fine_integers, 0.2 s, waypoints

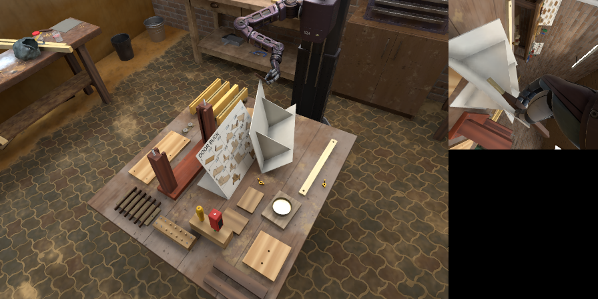R 504 -95 257, 83 -37 -42, 42 91 2, 9, tips 10 27 105, 20 48 105, 5 50 105, -9 35 47, -16 29 49. Base. Camera 1684 444 1232, -51 -39 -77, -52 85 -8
50428,-9527,25699,4426,19615,-2517,887,1049,2725,10451,1978,4789,10507,530,4955,10477,-871,3542,4738,-1588,2946,4936,0,0,0

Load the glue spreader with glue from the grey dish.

50501,-9553,25661,4425,19620,-2523,0,1355,4501,9824,1779,3979,10122,435,4092,10174,-898,3558,4696,-1486,2951,4959,-16,-426,15
